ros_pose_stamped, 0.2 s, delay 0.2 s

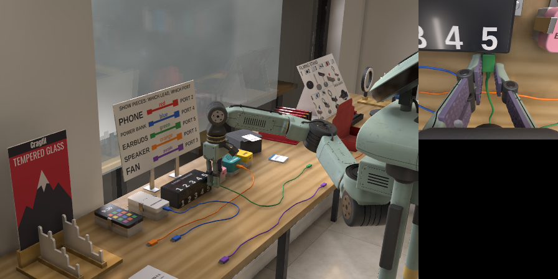R 764 -24 55, 0 -1 -100, 4 -100 1, 16. Base. Camera -202 1342 830, 55 -76 -35, -80 -59 1
pose: {position: {x: 0.7640, y: -0.0236, z: 0.0545}, orientation: {x: 1.000, y: 0.019, z: -0.002, w: 0.003}}
gripper: {position: 0.0158}
base: {forward: 0.0000, left: 0.0000, turn_left: 0.000}

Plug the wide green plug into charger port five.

pose: {position: {x: 0.7761, y: -0.0234, z: 0.0548}, orientation: {x: 1.000, y: 0.018, z: 0.002, w: 0.004}}
gripper: {position: 0.0000}
base: {forward: -0.0002, left: 0.0000, turn_left: 0.000}
